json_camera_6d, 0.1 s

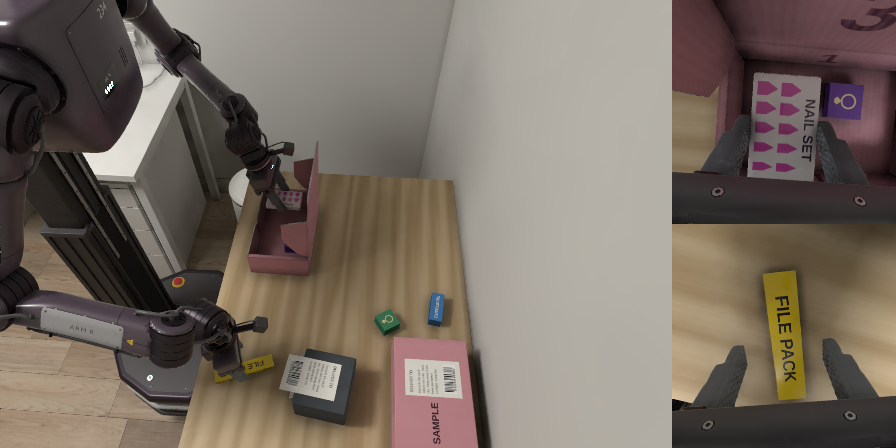R -209 297 1000, 14 59 80, 27 75 -60, 64. L -140 -71 1209, 35 61 71, -9 78 -62, 55. Base. Camera 1014, 0 -62 -78
{"right": {"position": [-0.209, 0.297, 1.000], "rotation": [0.952, -0.300, 0.058, 0.274, 0.752, -0.599], "gripper": 0.064}, "left": {"position": [-0.140, -0.071, 1.209], "rotation": [0.931, -0.155, -0.330, -0.090, 0.779, -0.620], "gripper": 0.055}, "base": [0.000, 0.000, 0.000]}

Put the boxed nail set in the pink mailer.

{"right": {"position": [-0.209, 0.298, 1.000], "rotation": [0.952, -0.300, 0.058, 0.273, 0.752, -0.599], "gripper": 0.064}, "left": {"position": [-0.137, -0.066, 1.214], "rotation": [0.931, -0.155, -0.330, -0.090, 0.779, -0.620], "gripper": 0.049}, "base": [0.000, 0.000, 0.000]}
